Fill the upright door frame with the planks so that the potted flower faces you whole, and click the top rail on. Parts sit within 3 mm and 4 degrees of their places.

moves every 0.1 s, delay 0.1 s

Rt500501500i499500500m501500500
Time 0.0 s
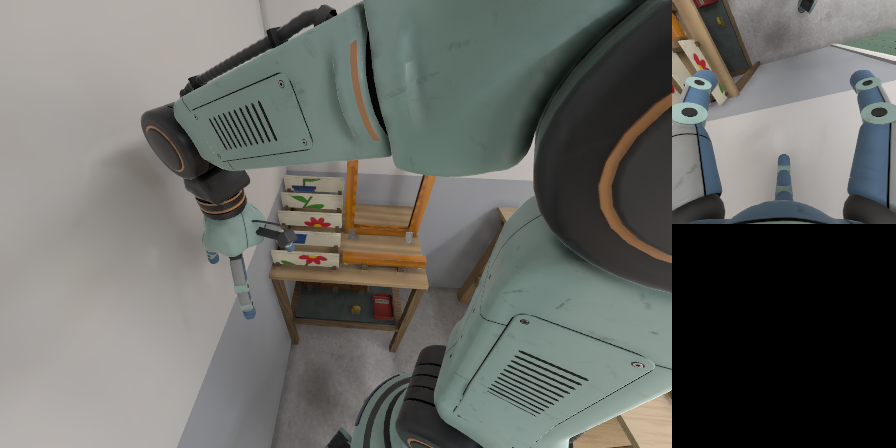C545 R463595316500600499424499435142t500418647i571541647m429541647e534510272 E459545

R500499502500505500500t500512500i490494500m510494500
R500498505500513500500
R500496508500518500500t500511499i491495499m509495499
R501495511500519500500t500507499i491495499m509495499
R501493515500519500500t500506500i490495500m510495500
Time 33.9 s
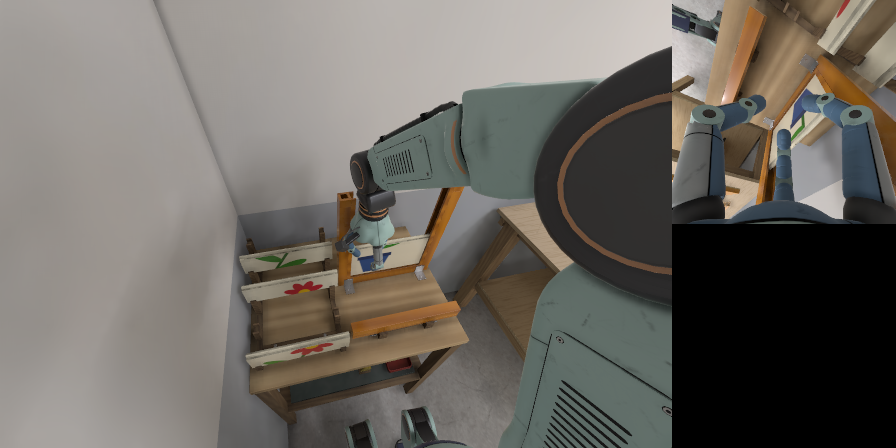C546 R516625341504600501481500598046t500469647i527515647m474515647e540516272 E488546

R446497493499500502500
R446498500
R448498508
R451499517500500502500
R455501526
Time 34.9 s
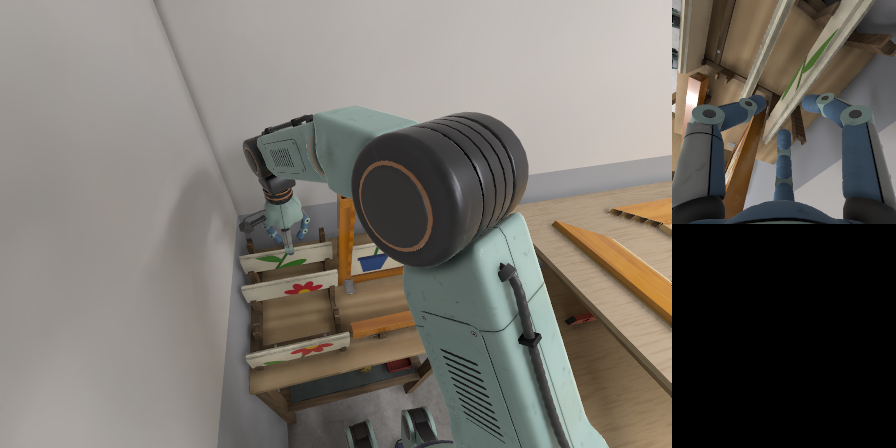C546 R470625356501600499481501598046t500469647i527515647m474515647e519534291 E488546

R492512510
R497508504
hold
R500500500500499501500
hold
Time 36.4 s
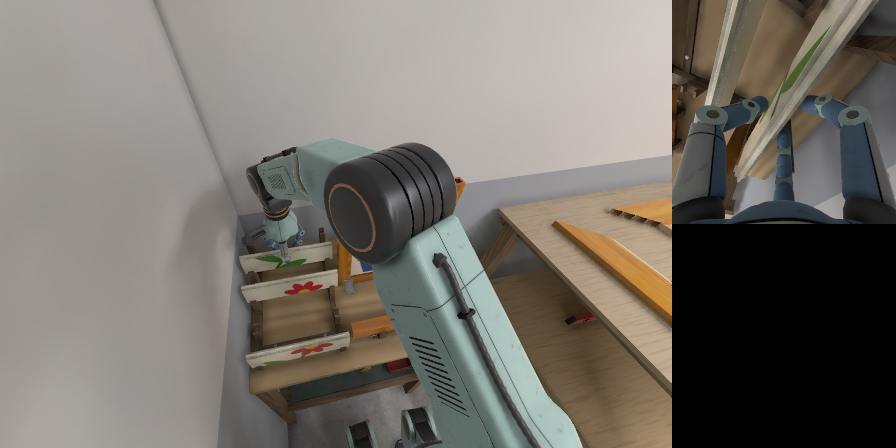C546 R465643361500600500481500598036t500475647i523513647m477513647e513543299 E488546

R500501500t500510496i487492494m513492494
Rt500523486i473483479m528483479
Rt500534475i464477463m537477463
Rt500532478i473480474m527480474
Rt500534475i472479471m524478475
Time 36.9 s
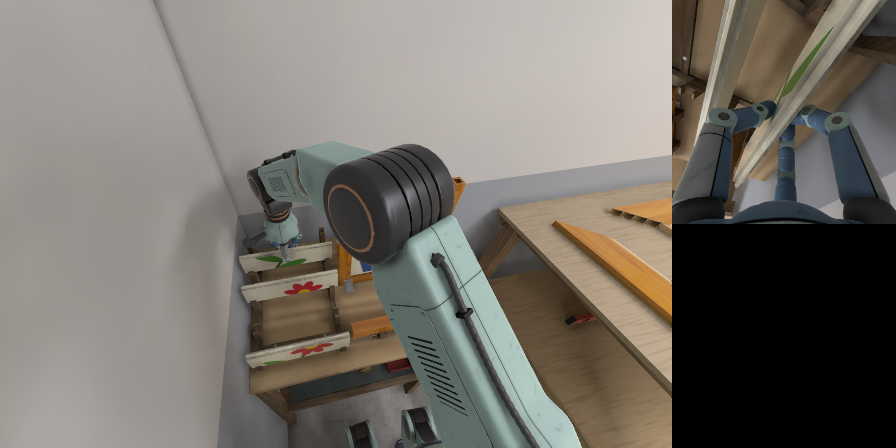C546 R466644360500600500481500598009t500483646i506509641m495509641e513544299 E488546

Rt500534475i471478468m529478468
Rm529477467
hold
hold
R500491501
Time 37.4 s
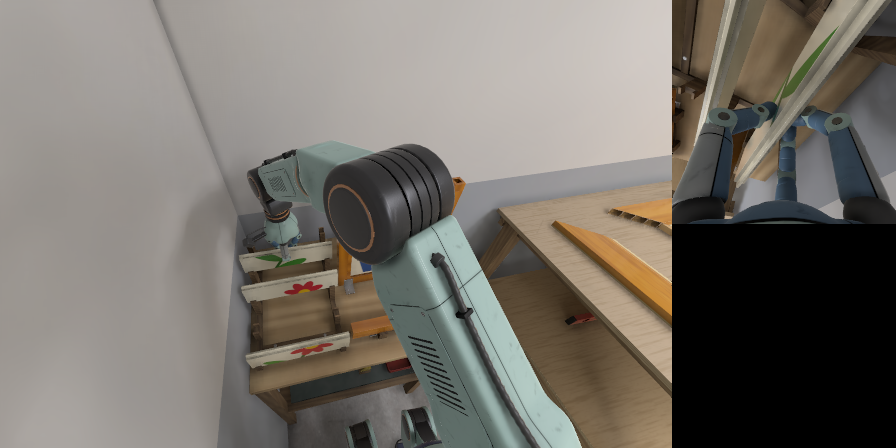C546 R465644360500600500481500598009t500484645i505509641m495509641e513544299 E488546

R500481502
R502470506
R506462511i471477468
R512457515
R518454516
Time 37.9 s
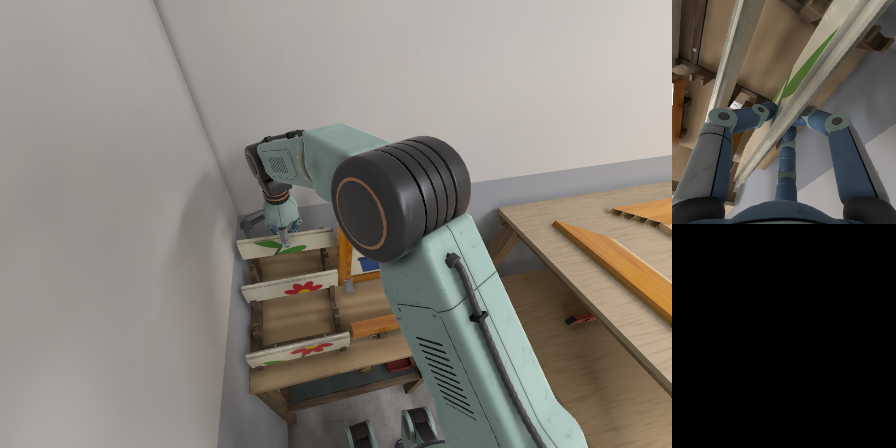C546 R468627365500600500481500598009t500484645i505509641m495509642e516540297 E488546

R524456514
R527456512
R529458510500500500500
R531459510500500501500
R533461509
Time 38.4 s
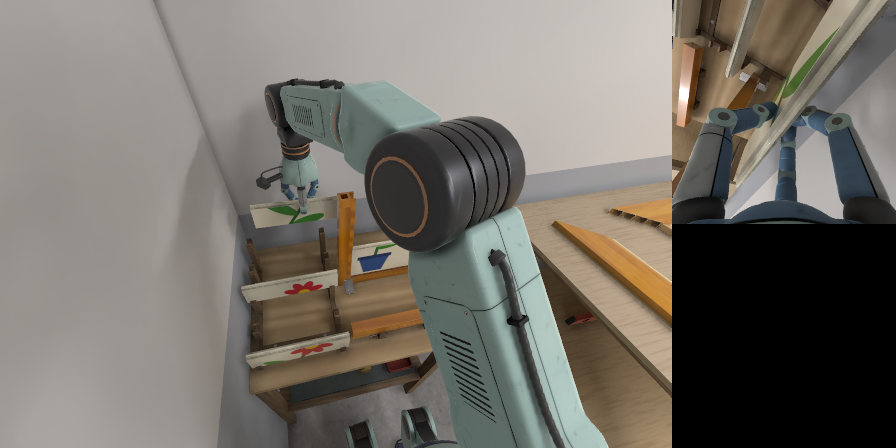C546 R483604371499600500481500598009t500484645i505509641m495509642e525534295 E488546

R535461509
R536463508500500500500
R538466507499500501500
R542468506
R544472505
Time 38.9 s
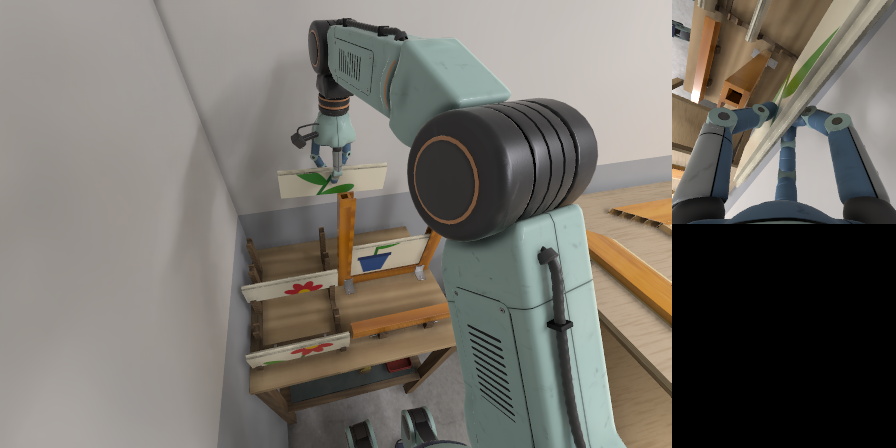C546 R503584375497600499480500598009t500484645i505509641m495509642e534530294 E488546

R546475503500500500500
R547479500500500501500
R547485496
R546491494
R540497493499500500500
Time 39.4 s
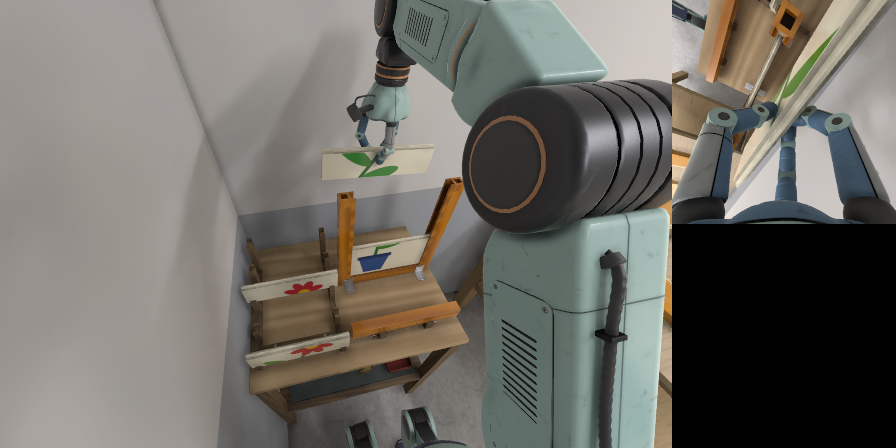C546 R526575374495600499480500598009t500484645i505509641m495509642e542527291 E488546

R532501492
R522503493500500500500
R514503495
R507501498
hold
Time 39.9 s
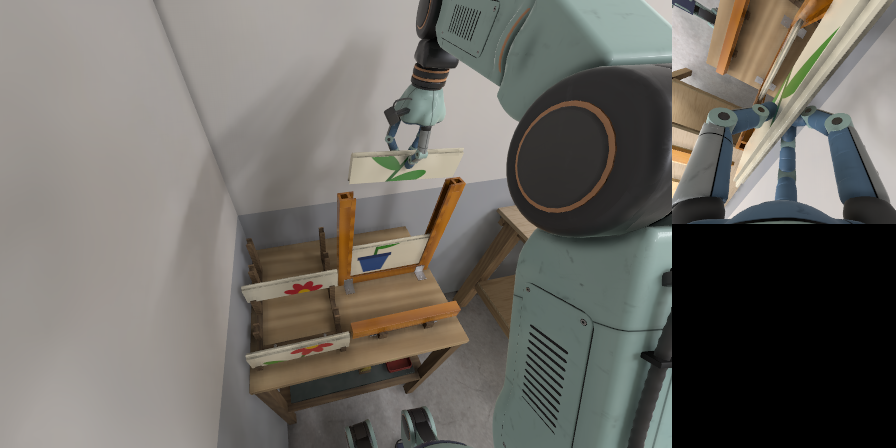C546 R540575371494600499480500598009t500484645i505509641m495509642e547523286 E488546

hold
R500500500
R500500499
R500502497499500499500
R499505494499500498500
R499507495
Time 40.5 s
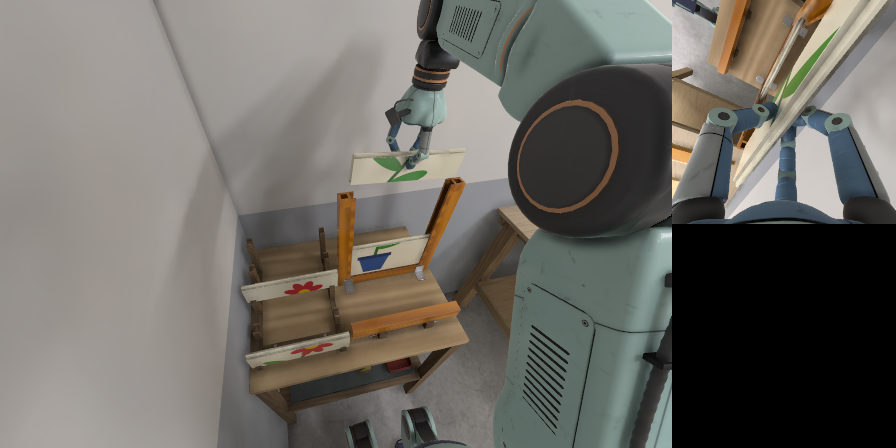C546 R540576370496600498480501598009t500484645i505509641m495509642e547522285 E488546

R500508497
R501508499
R501508500
R502507500
R503506501
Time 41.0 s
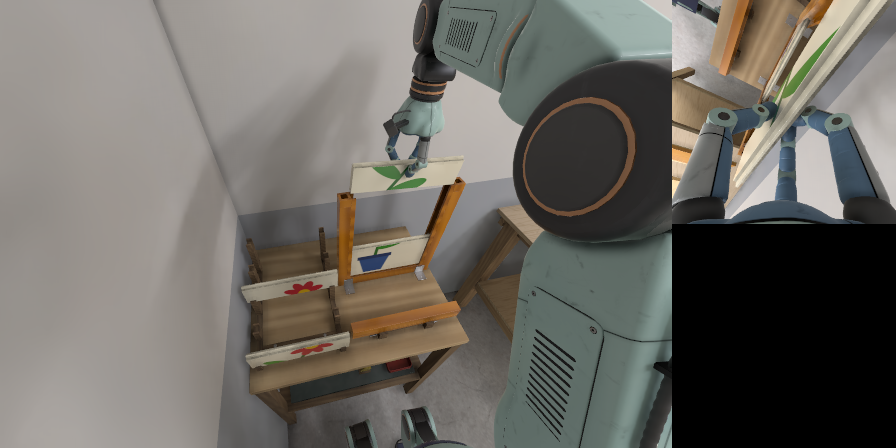C546 R540580369497600498480501598009t500484645i505509641m495509642e547521284 E488546

R502506501500500498500
R499508500501500497500
R498512499501500496500
R498514499501500497500
R499509500
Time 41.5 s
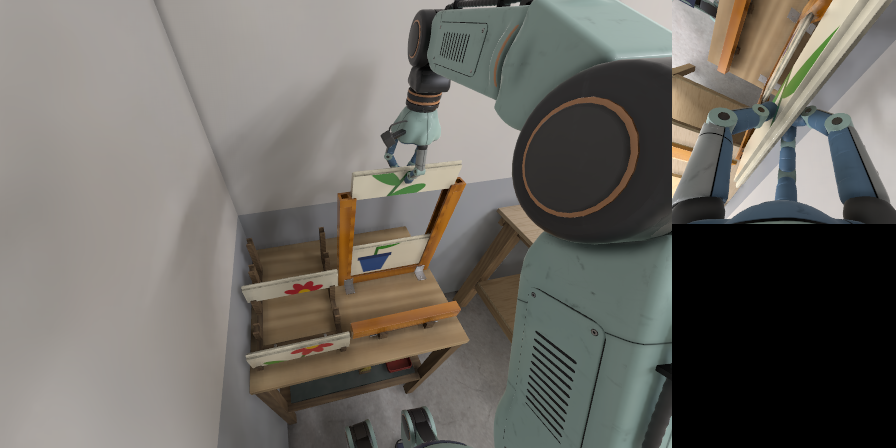C546 R540586369501600499480501598009t500484645i505509641m495509642e546521283 E488546

hold
hold
R500507500
R500515500500500499500
R500523500
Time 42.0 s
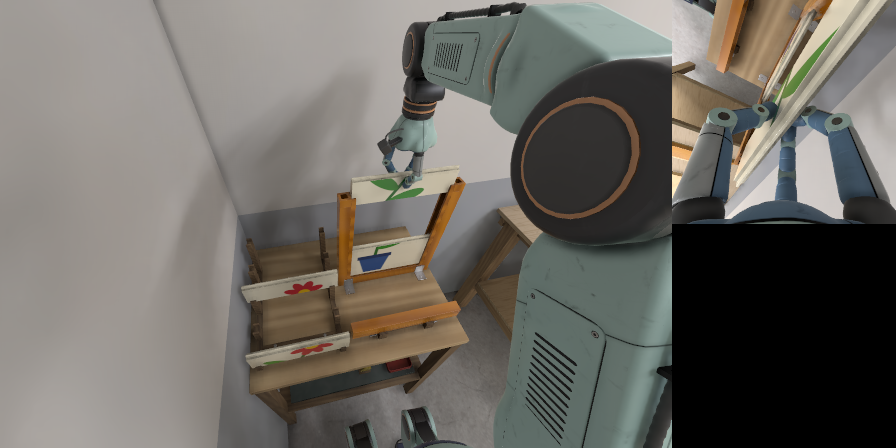C546 R540588369502600499480501598009t500484645i505509641m495509642e546521283 E488546

R499530500
R500537500
R500542500
R500546500
R500545500
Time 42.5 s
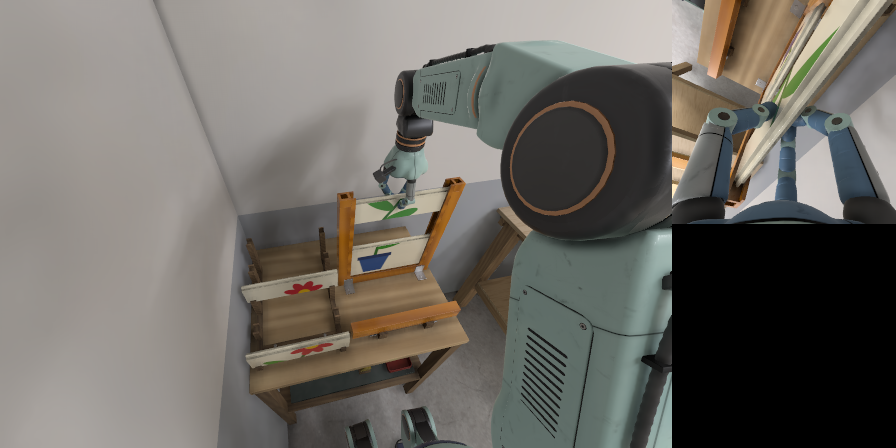C546 R540606369502600499480501598009t500484645i505509641m495509642e546523286 E488546

R500540500
R500534500
R500527500
R500522500
R500514500
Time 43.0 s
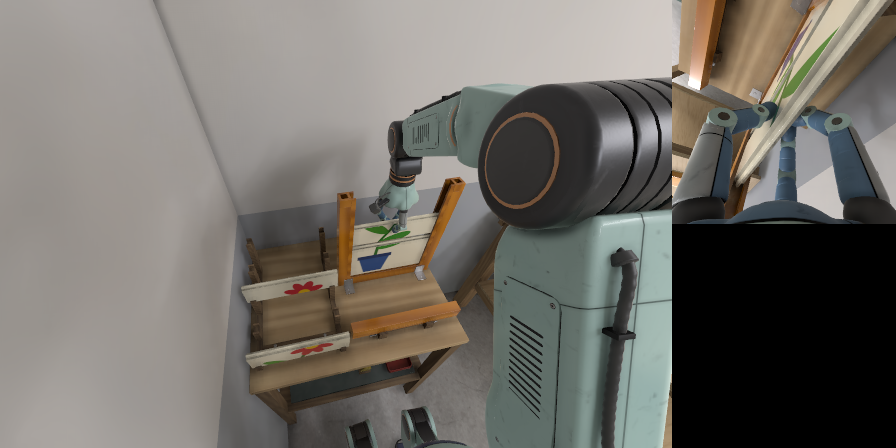C546 R540627369503600499481501598009t500484645i505509641m495509642e545527292 E488546

R500510500
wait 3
Rt500519489i483487486m517487486
R499501500t500501500i499500500m501500500
Rt500498500i502501500m498501500
R500501500t500496500i503502500m497502500
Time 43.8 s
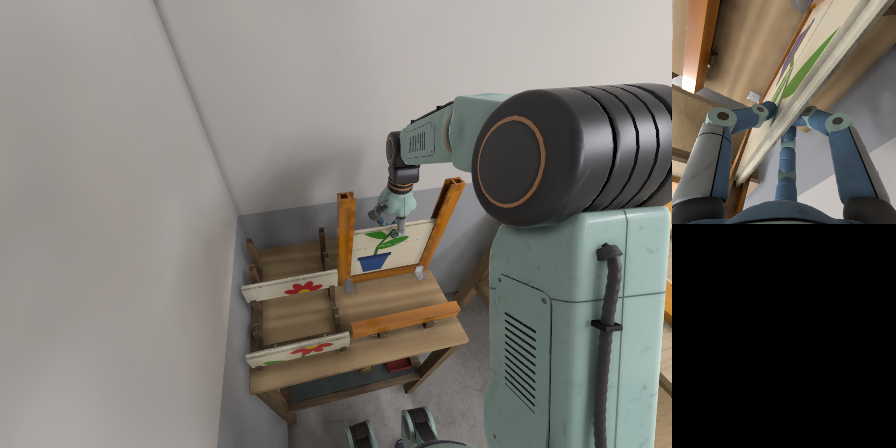C546 R540631369503600499481501598013t500482645i506511642m493511642e545528293 E488546

Rt500489500i511505502m489505502
Rt500486500i515505503m485505503
R500499500t500490501i515504504m485504504
R500493500t500496501i511502503m489502503
R500485500t500500501i507501502
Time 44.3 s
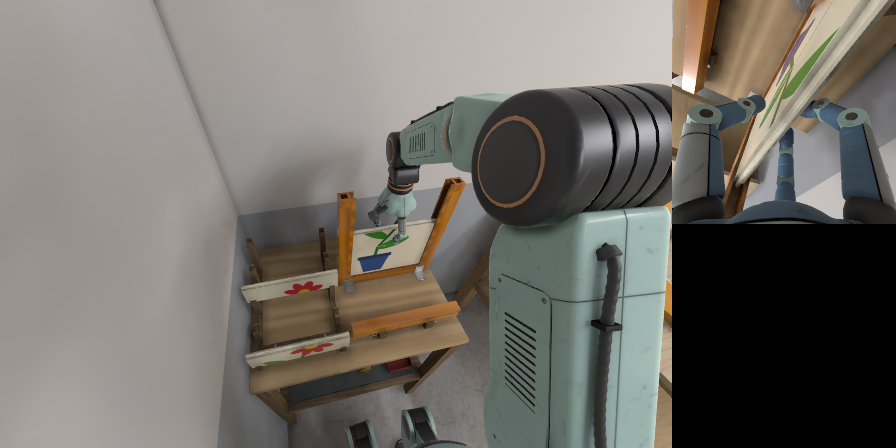C546 R540631369503600499481501598040t500468646i521515645m479515645e545528293 E488546

R499477498i504500501m496500501
R499473494
R496477486
R493484477i501500500
R490496467
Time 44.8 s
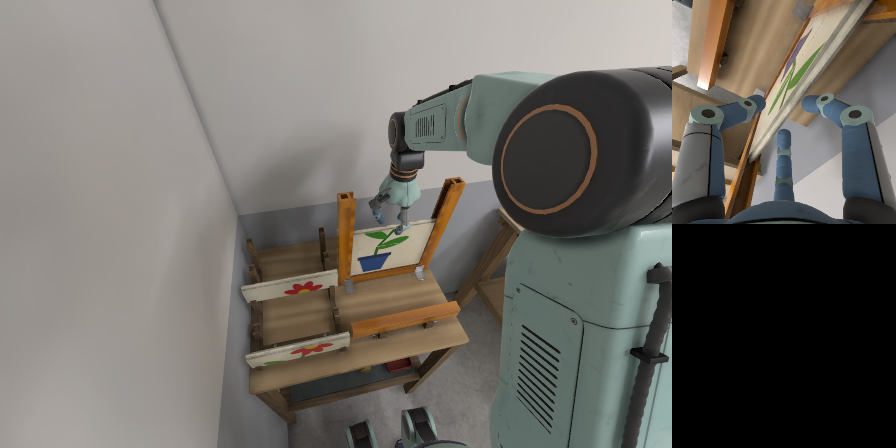C546 R538618363502600500480501598045t500469646i526515646m474515647e545522284 E488546

R486505460
R479511459
R474514462500500501500
R468516465
R466517468
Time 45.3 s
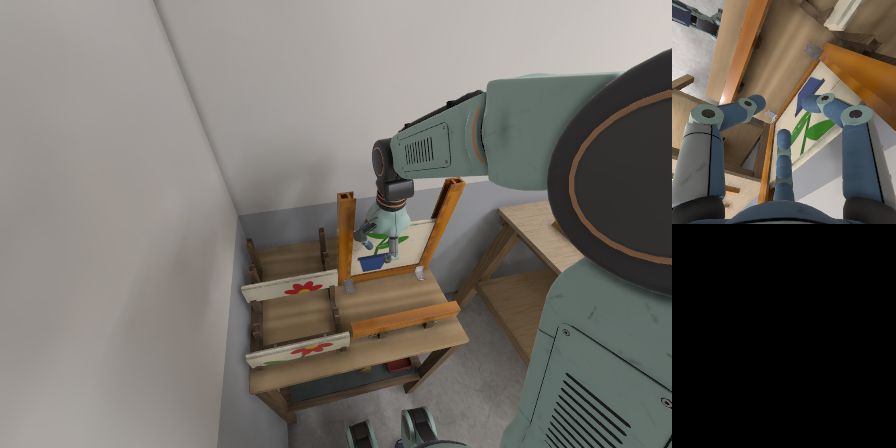C546 R526624342502600500481500598046t500469647i527515646m474515647e544516271 E488546

R464517470499500501500
R462517471
R461517471
R462517471500500501500
R463517473500500502500
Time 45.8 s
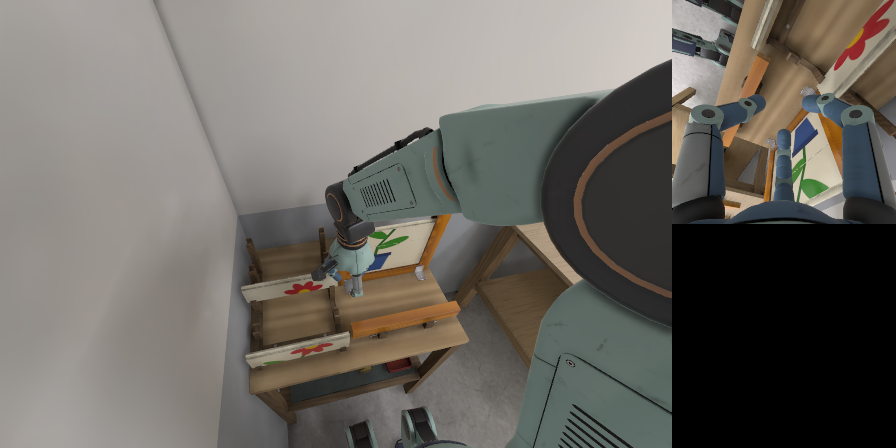C546 R508632328502600500481501598046t500469647i527515646m474515647e540515270 E488546

R462518472
R462519473
R462520473
R464523475
R468524477500500502500
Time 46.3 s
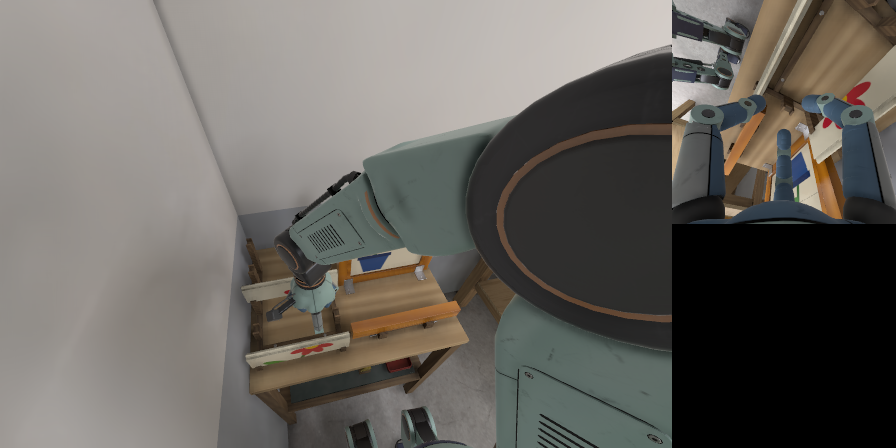C546 R485644312501600500481500598046t500469647i527515646m474515647e529519273 E488546

R475524482
R484523488
R490520493
R495514496
R498508498
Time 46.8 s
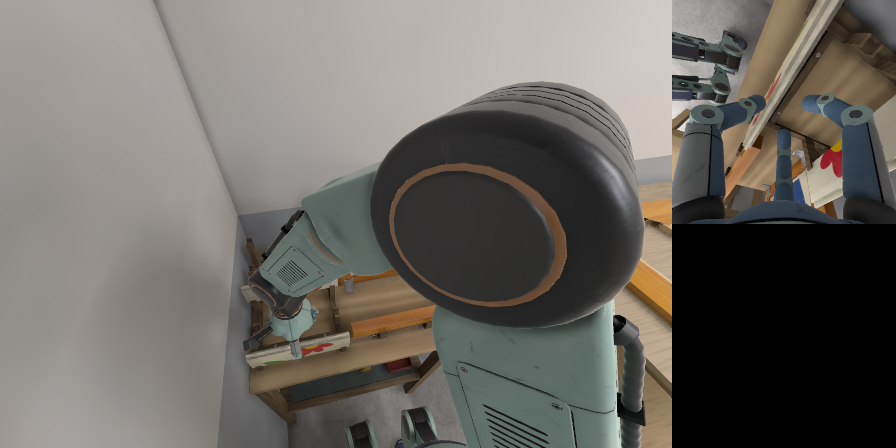C546 R477655306500600500481500598046t500469647i527515646m474515647e520524277 E488546

hold
hold
R501505500
R501512499
R502519499
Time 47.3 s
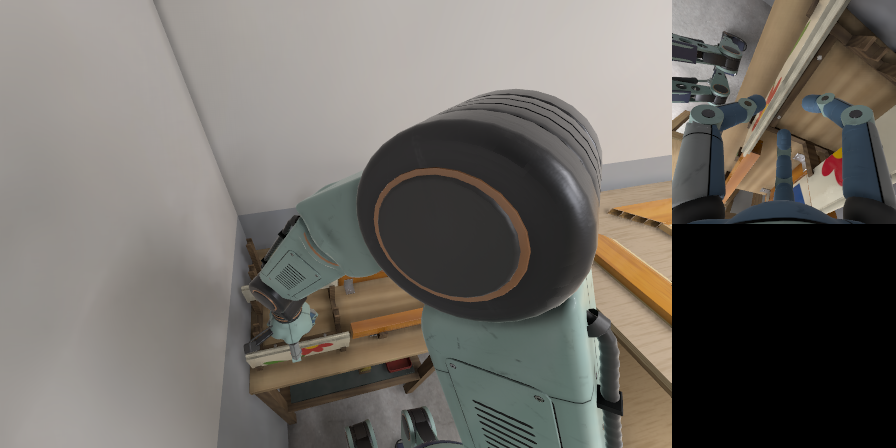C546 R477659306500600500481500598046t500469647i527515646m474515647e518525278 E488546

R501522499
R501521500
R500518500t500506500i495497500m505497500
R500513500t500512500i490494500m511494500
R500509500t500512500i490494500m511494500
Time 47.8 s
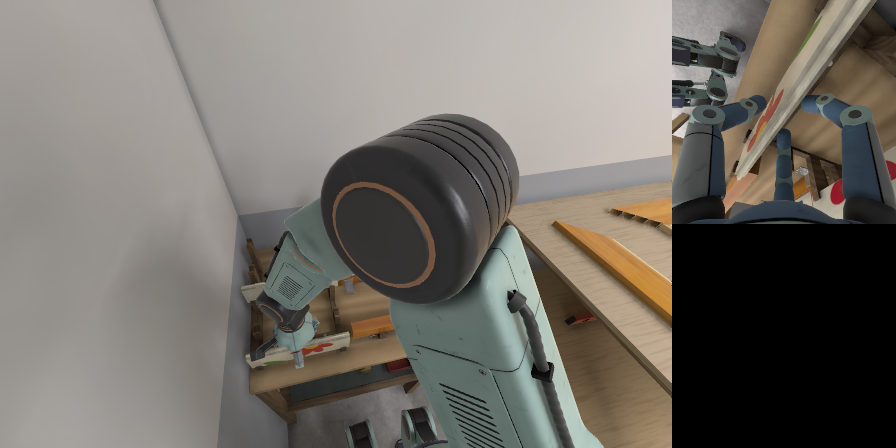C546 R477669305500600500481500598037t500474647i523513647m477513647e513530283 E488546

R500505500t500512500i490494500m510494500
Rt500505498i493496497m507496497
Rt500518490i477487485m523486484
Rt500530479i465479469m535478467
Rt500534475i466478467m534477465
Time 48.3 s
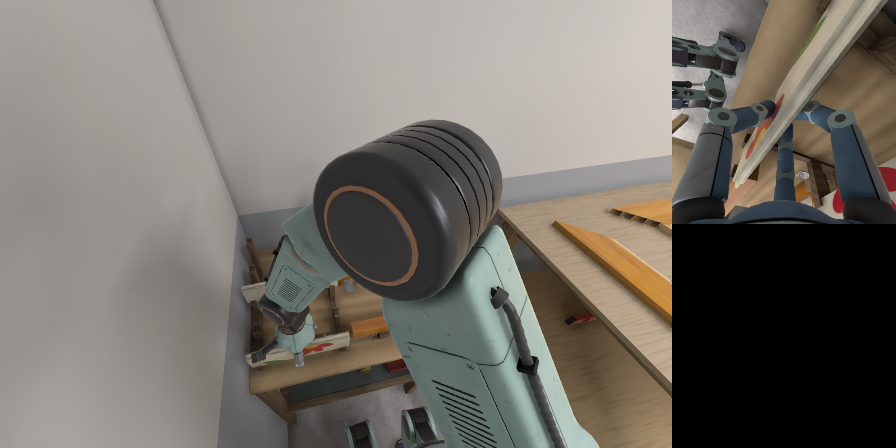C546 R477670305500600500481500598012t500482646i508508643m492508643e512531284 E488546

Rt500536473i474478473m527477471
Rt500536474i470477467m531477466
Rt500535475
hold
hold
R500490501
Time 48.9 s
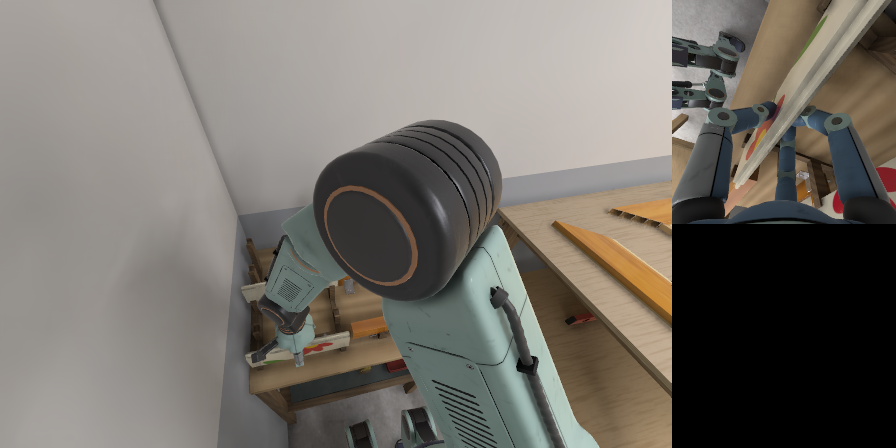C546 R477670305500600500481500598009t500483645i505509641m495509642e512531284 E488546

R500480501
R500467503
R501459507
R506453512
R512453517
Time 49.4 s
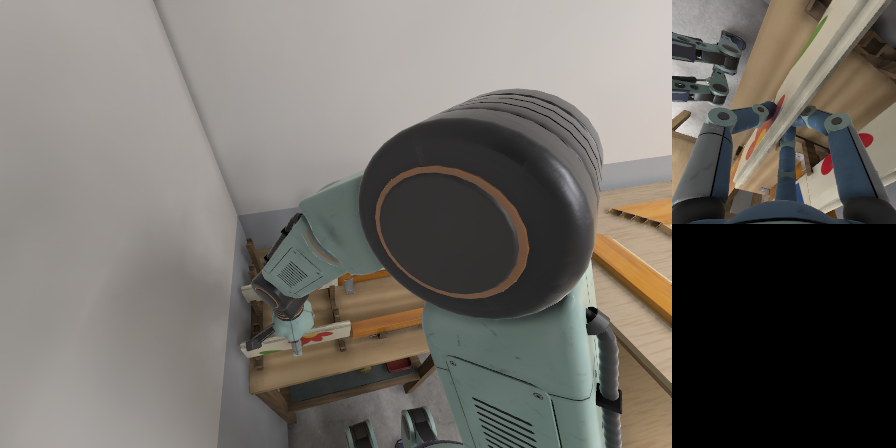C546 R477654308499600500481500598009t500483645i505509641m495509642e520524278 E488546

R518454520
R522456522
R525458523
R527459524
R527460524
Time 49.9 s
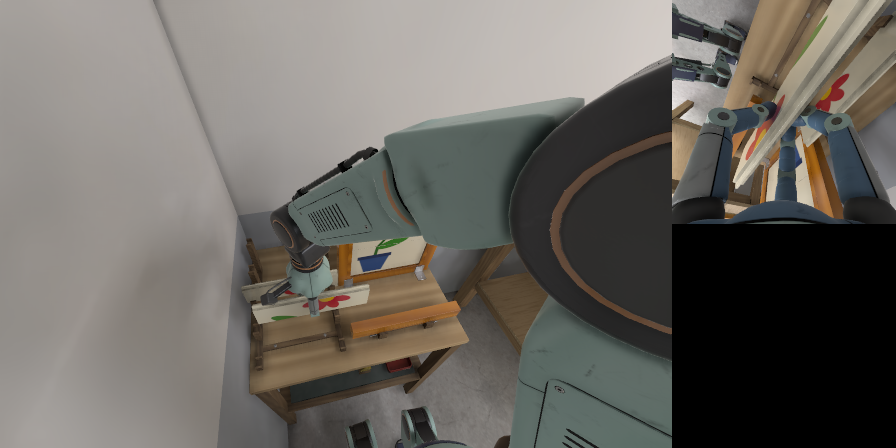C546 R490628320499600500481500598009t500483645i505509641m495509642e537515267 E488546

R528460525500500500500
R528462524
R528462524500500500500
R529461525
R529461525500500500500
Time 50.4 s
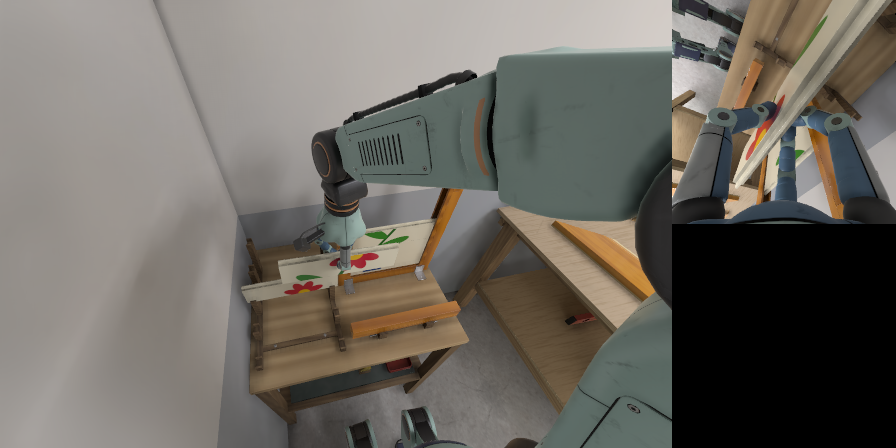C546 R506606333498600500480500598009t500483645i505509641m495509642e544512262 E488546

R528462524
R528462525500500500500
R529462526
R529464526499501500500
R529466527
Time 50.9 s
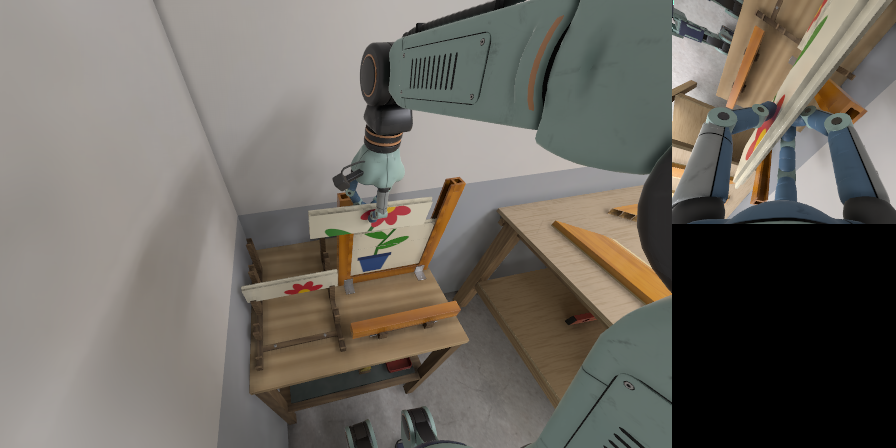C546 R521585347496600499481500598009t500483645i505509641m495509642e545513264 E488546

R529469530500500500500
R529474534500500501500
R527483536
R523493534
R517501529
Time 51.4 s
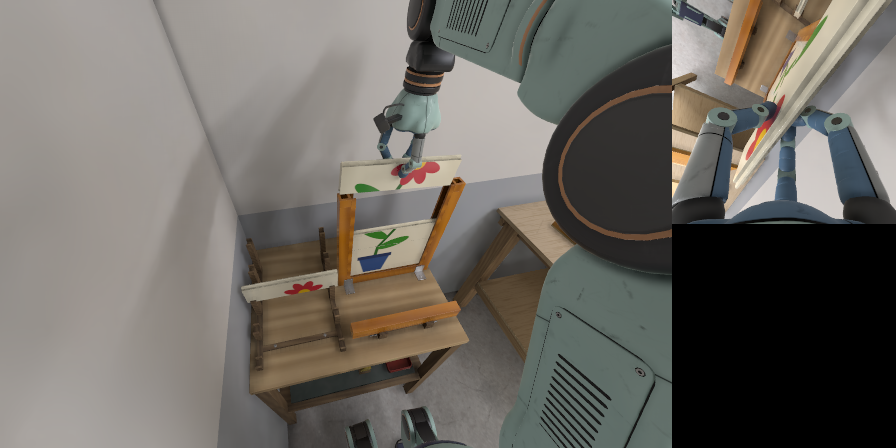C546 R535574363495600498481501598009t500483645i505509641m495509642e546518276 E488546

R512503521501500500500
R507503513
R504502506
hold
hold
